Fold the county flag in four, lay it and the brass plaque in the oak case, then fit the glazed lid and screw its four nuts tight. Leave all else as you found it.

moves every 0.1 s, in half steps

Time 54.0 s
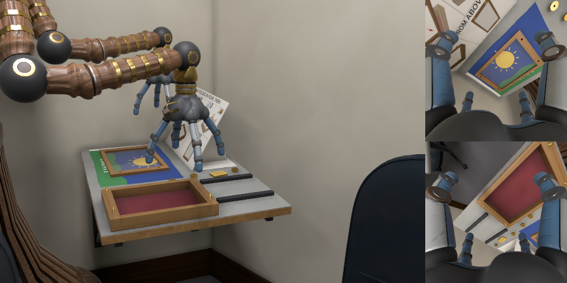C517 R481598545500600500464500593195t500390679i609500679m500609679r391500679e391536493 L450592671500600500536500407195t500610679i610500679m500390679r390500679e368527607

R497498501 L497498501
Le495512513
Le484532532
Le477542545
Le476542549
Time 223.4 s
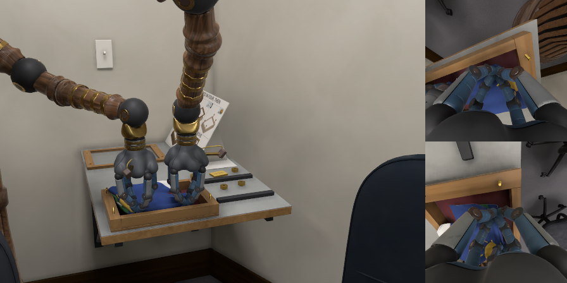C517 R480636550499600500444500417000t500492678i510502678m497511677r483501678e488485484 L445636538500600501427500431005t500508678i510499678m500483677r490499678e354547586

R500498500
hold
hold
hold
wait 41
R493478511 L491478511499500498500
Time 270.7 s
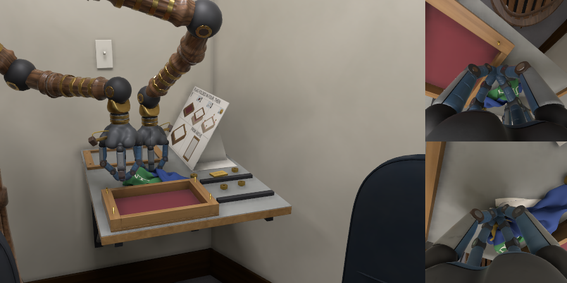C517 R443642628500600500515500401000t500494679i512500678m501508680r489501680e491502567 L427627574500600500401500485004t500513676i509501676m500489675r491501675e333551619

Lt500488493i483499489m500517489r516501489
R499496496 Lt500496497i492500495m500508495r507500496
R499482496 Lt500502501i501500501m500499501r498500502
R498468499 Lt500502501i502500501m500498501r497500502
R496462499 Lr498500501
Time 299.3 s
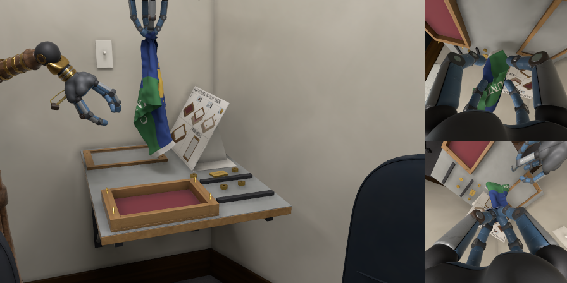C517 R445515627500600500465500594000t500495679i513504680m503512677r488501680e499450538 L408586620566574514426560532070t500545679i545500679m500455679r456500679e264556640

L525464494520510469500
L524464497520508469500
L525464499520508469500
L528464502522508468500
L528464502522508468500
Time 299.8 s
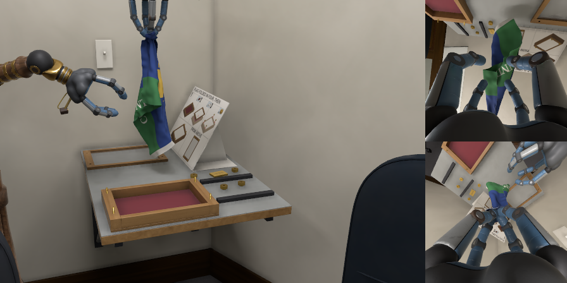C517 R445515627500600500465500594000t500495679i513504680m503512677r488501680e499450538 L416575619585549519449570550070t500545679i545500679m500455679r456500679e258559636

L528466504520508469500
L528466504520510469500
L526466504520508469500
L524470503518506471500
L513482500511504482500
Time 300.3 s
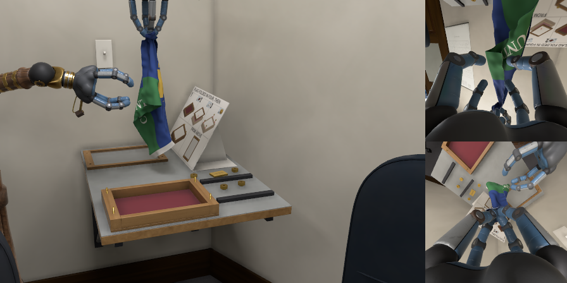C517 R445515627500600500465500594000t500495679i513504680m503512677r488501680e499450538 L424566620596523519471571565070t500545679i545500679m500455679r456500679e256564628

hold
L498498501
hold
hold
L506504506
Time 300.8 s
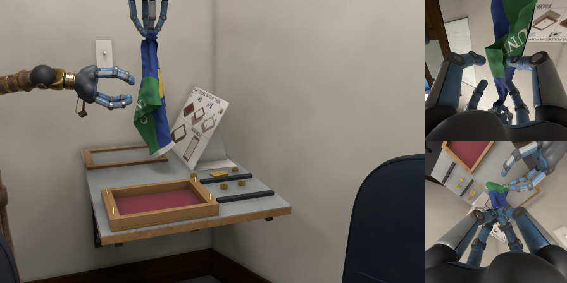C517 R445515627500600500465500594000t500495679i513504680m503512677r488501680e499450538 L426564621597517518475570567070t500545679i545500679m500455679r456500679e256565627

L517510514
L523512514
L522510512
L519508509
L517506507
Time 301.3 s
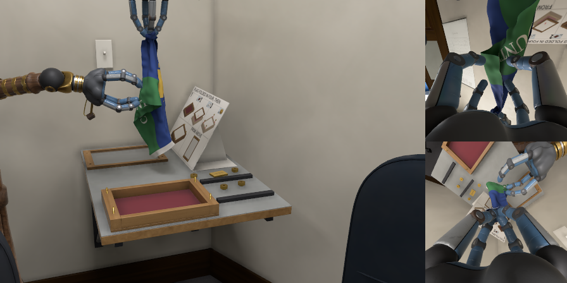C517 R445515627500600500465500594000t500495679i513504680m503512677r488501680e499450538 L432567625597517518475570567070t500545679i545500679m500455679r456500679e261566627

L516504504
L516502504
L515502502
L516502504
L515502502
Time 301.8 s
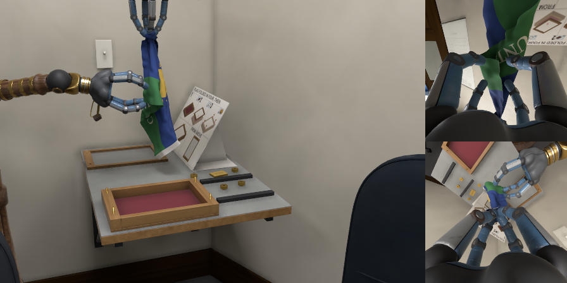C517 R445515627500600500465500594000t500495679i513504680m503512677r488501680e499449538 L437568626597517518475570567070t500545679i545500679m500455679r456500679e266566627

L515500500
L514500498
L511500497
hold
L499500498
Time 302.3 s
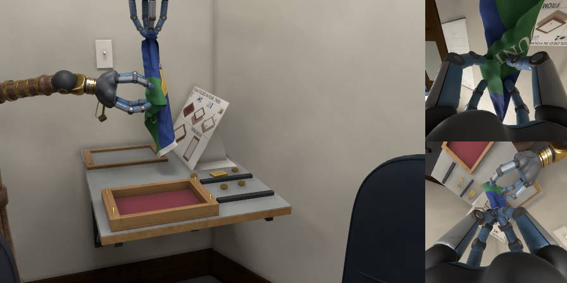C517 R445515627500600500465500594000t500495679i513504680m503512677r488501680e499449538 L441569626597517518475570567070t500545679i545500679m500455679r456500679e270567627

hold
hold
hold
hold
hold
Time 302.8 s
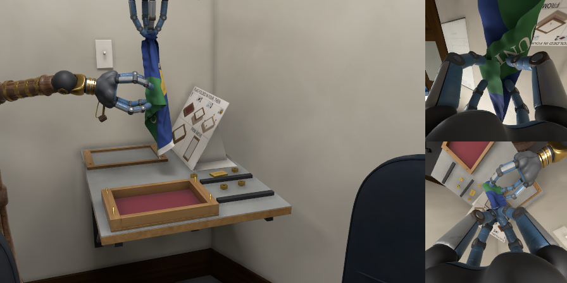C517 R445515627500600500465500594000t500495679i513504680m503512677r488501680e499449538 L441569626597517518475570567070t500545679i545500679m500455679r456500679e270567627

hold
hold
hold
hold
hold
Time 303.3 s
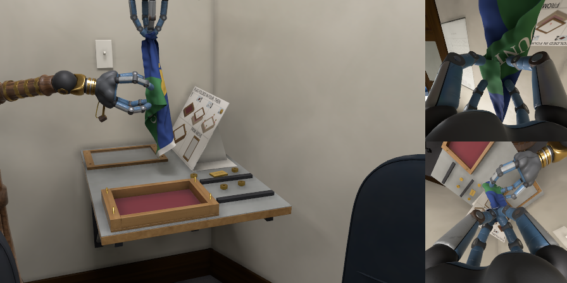C517 R445515627500600500465500594000t500495679i513504680m503512677r488501680e499449538 L441569626597517518475570567070t500545679i545500679m500455679r456500679e270567627

hold
hold
L494498500499508496500t500497500i496500500m500503500r503500500
L492498500495514491500t500491500i491500500m500509500r509500500
L490500503493516490500t500488500i488500500m500512500r512500500
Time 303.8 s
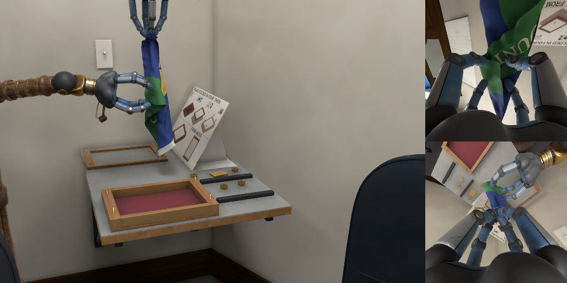C517 R445515627500600500465500594000t500495679i513504680m503512677r488501680e499449538 L441569626598515513480572567064t500541679i542500679m500458679r458500679e268565629

L492500500493518492500t500488500i487500500m500512500r512500500
L494498502495518491500t500488500i487500500m500512500r512500500
L496500501495516491500t500496498i493500497m500506497r507500497
L499500498496512493500t500488494i481500491m500519491r519500491
L501500496499508496500t500481490i472500484m500529484r529500484
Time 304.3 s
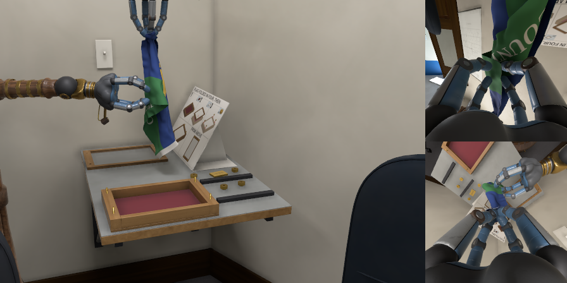C517 R445515627500600500465500594000t500495679i513504680m503512677r488501680e499450538 L440569626600507498496576565032t500526677i524500676m500475676r476500676e266561635

L503498495t500480490i473500484m500528485r527500485
L505498496t500488494i483500490m500517491r517500491
L505498494t500492496i488501493m498511494r510498494
L505500494t500493497i491500495m498509496r508498496
Lt500494498i492500496m498507497r506498497
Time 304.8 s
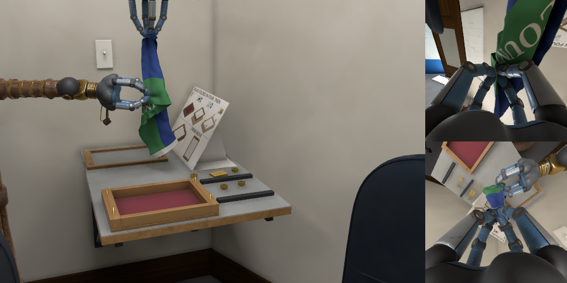C517 R445515627500600500465500594000t500495679i513504680m503512677r488501680e499449538 L442569625600507497497576565008t500516673i511500671m502488671r490502670e268561635

Lt500496499i495500498m498505499r504498499
Lt500498499i497500499m498503499r501498500
Lt500500501i500500501m498500501r499498502
Lt500502502i503500503m499497503r496498503
Lt500503502i505500503m499496503r495498503
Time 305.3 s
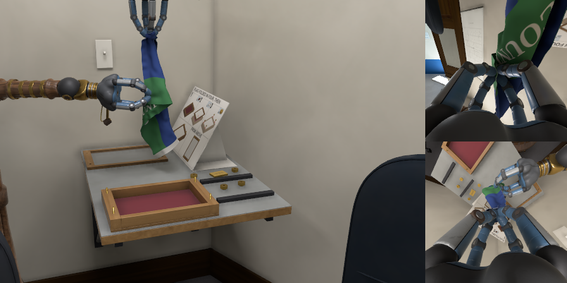C517 R445515627500600500465500594000t500495679i513504680m503512677r488501680e499449538 L442570625600507497497576565011t500516675i512500673m500486674r487501673e268561635

Lt500503502i505500503m500496503r495499503
Li505500503m500496503r495500503
Lt500502501m500496502
Lt500502501i503500502r497500502
Lm500498501
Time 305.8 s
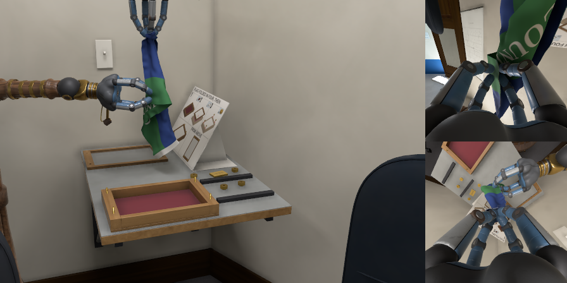C517 R445515627500600500465500594000t500495679i513504680m503512677r488501680e499449538 L442570625600507497497576565020t500520677i518500677m500480677r481500677e268561635

Li502500501m500498501r498500501
hold
Li502500501
Lt500501501r499500501
hold
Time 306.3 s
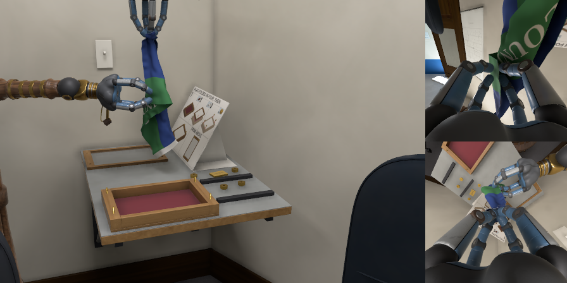C517 R445515627500600500465500594000t500495679i513504680m503512677r488501680e499449538 L442570625600507497497576565022t500521678i520500678m500479678r480500678e268561635

hold
hold
hold
hold
hold
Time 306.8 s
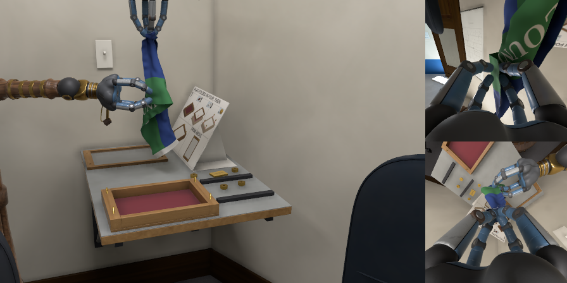C517 R445515627500600500465500594000t500495679i513504680m503512677r488501680e499449538 L442570625600507497497576565023t500522679i521500678m500479678r479500679e268561635

hold
hold
hold
hold
hold
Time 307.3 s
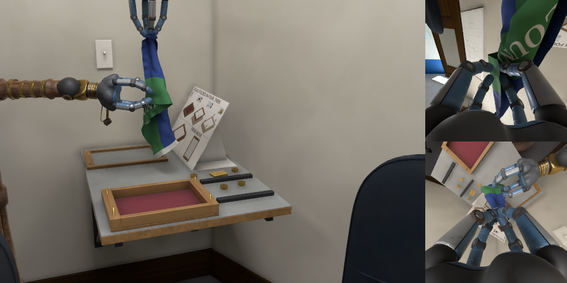C517 R445515627500600500465500594000t500495679i513504680m503512677r488501680e499449538 L442570625600507497497576565023t500522679i521500678m500479678r479500679e268561635

hold
hold
R493498498 L502498499
R489498499 L508498500
R487498500 L510498499
R487498498 L508498500
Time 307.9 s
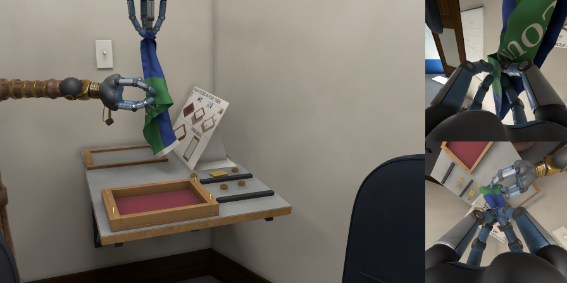C517 R443515627500600500465500594000t500495679i513504680m503512677r488501680e498449539 L445569625600507497497576565023t500522679i521500678m500479678r479500679e270561636

R485498498 L508498500
R485496498 L508498500
R485496498 L508498500
R487498498 L506498500
L502498499
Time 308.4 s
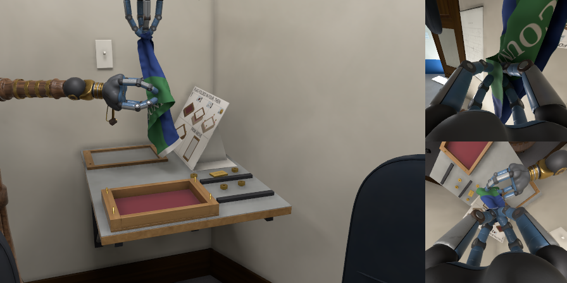C517 R441515627500600500465500594000t500495679i513504680m503512677r488501680e498449541 L447569625600507497497576565024t500522679i521500678m500479678r479500679e273560636

hold
L498498499
hold
hold
hold
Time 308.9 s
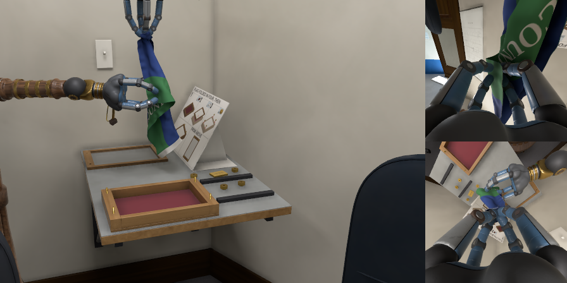C517 R441515627500600500465500594000t500495679i513504680m503512677r488501680e498449541 L448569625600507497497576565024t500522679i521500678m500479678r479500679e273561636

hold
hold
hold
hold
hold
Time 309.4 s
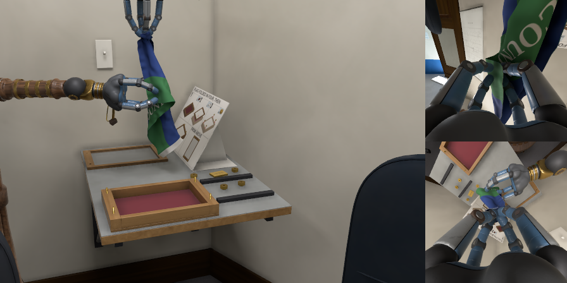C517 R441515627500600500465500594000t500495679i513504680m503512677r488501680e498449541 L448569625600507497497576565024t500522679i521500678m500479678r479500679e273561636

hold
hold
hold
hold
hold
hold
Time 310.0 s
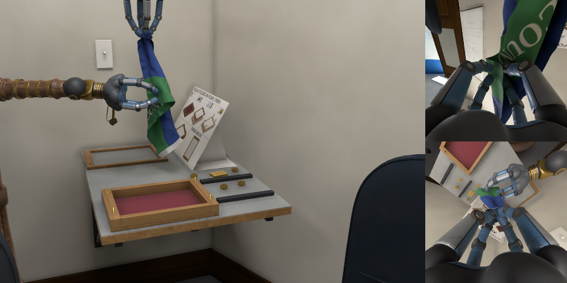C517 R441515627500600500465500594000t500495679i513504680m503512677r488501680e498449541 L448569625600507497497576565024t500522679i521500678m500479678r479500679e273561636

hold
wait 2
Lt500494497i492500496m500507497r508500496
Lt500487493i482500490m500518491r518500490
Lt500480488i473500482m500527483r527500482
Lt500484490i477500484m500523484r523500484
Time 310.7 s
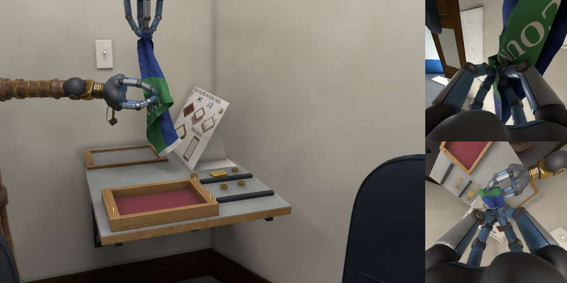C517 R441515627500600500465500594000t500495679i513504680m503512677r488501680e498449541 L448569625600507497497576565007t500514675i512499674m501487674r488501674e273561636

Lt500487492i480501487m498519487r519498487
hold
hold
hold
Lm498519487
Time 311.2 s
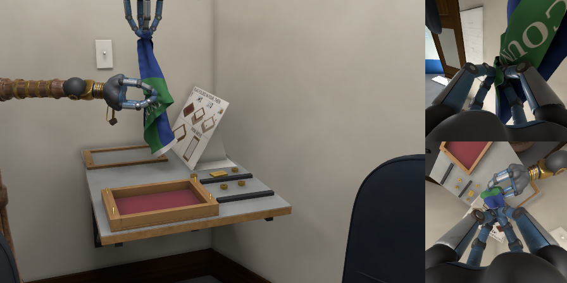C517 R441515627500600500465500594000t500495679i513504680m503512677r488501680e498449541 L448569625600507497497576565004t500513674i511499673m502489673r490502673e273561636

hold
hold
hold
hold
hold
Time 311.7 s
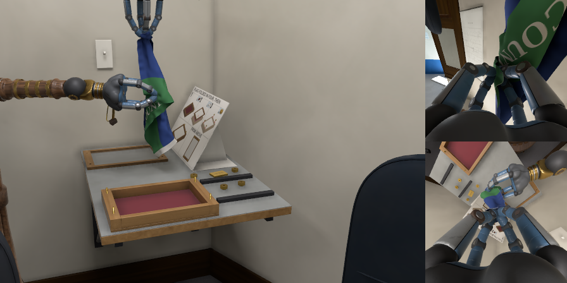C517 R441515627500600500465500594000t500495679i513504680m503512677r488501680e498449541 L448569625600507497497576565004t500513674i511499673m502489673r490502673e273561636

hold
hold
hold
hold
R503500497 L484492490496494507500
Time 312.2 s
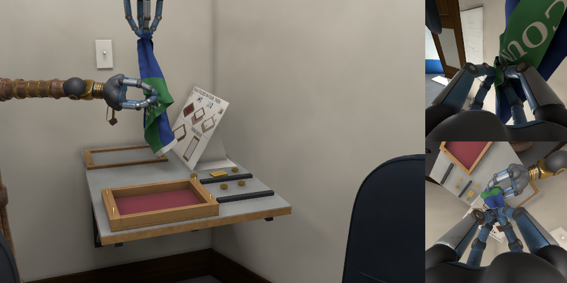C517 R441515627500600500465500594000t500495679i513504680m503512677r488501680e498449541 L448569625600507497497576565004t500513674i511499673m502489673r490502673e273561636

R511504497 L471484482494488514500
R513506496 L464480478493486519500
R513506494 L466482477493486519500
R515506495 L466484477493486519500
R515506495 L466484477495486518500
